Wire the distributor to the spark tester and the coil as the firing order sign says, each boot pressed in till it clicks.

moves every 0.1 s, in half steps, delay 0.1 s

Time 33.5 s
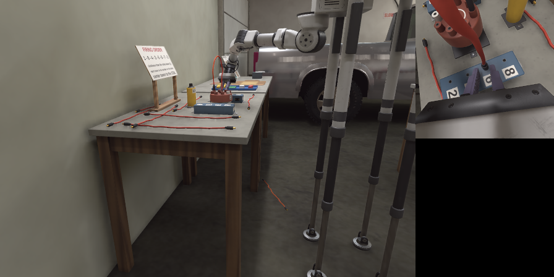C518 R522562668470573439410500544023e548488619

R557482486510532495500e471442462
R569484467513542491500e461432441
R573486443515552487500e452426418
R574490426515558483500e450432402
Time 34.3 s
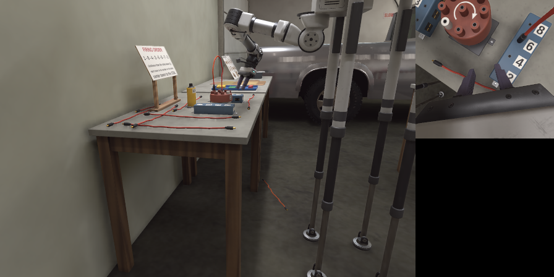C518 R547556647458588480456500590043e533467591

R512492453503528484500
R508496471501516490500
R503498486500508496500
hold
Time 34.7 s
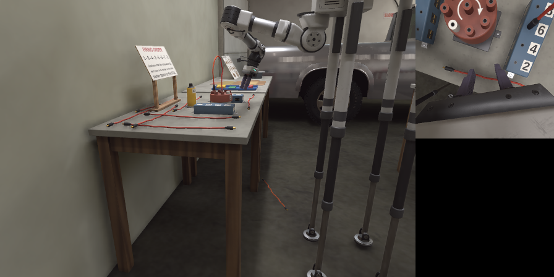C518 R550555638463592490473500596043e527466574

hold
hold
hold
B499498500
B497494500
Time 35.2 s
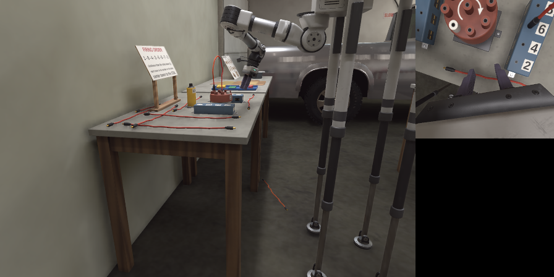C518 R550554638463592490474500597043e527466573

B495489500
B493484500
B492480500
B490477500
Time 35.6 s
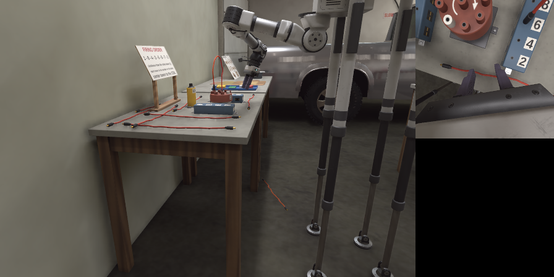C518 R552554641463592490474500597043e530466576

B489474500
B487470500
B486466500
B485463500
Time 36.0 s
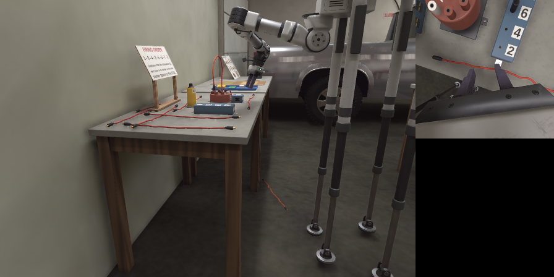C518 R560554651463592490474500597043e537466585

B484461501
B483459501
B482457500
B481455500
